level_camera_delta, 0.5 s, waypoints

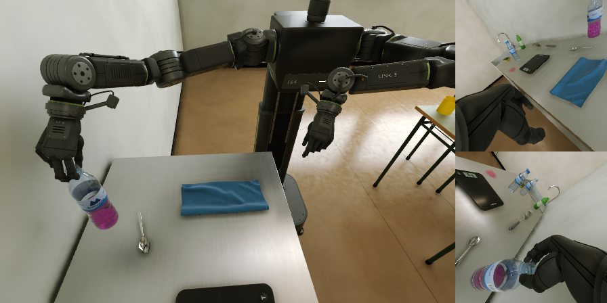R -324 367 330, -21 98 -2, 8 0 -100, 19, tips 14 22 104, 21 52 105, 6 55 106, -9 35 47, -18 35 43. L 236 451 502, -21 98 5, 23 0 97, 24, tips 12 -14 104, 12 -64 106, 5 -36 62, -8 -34 56, -18 -33 50. Camera 1504, 1 68 73, 100 -1 0

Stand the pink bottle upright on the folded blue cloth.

R678484560500500500485t501518494i498492497m499490496r500500500l500500500 L500500500500500500499t500500500i500500500m500500500r500500500l500500499
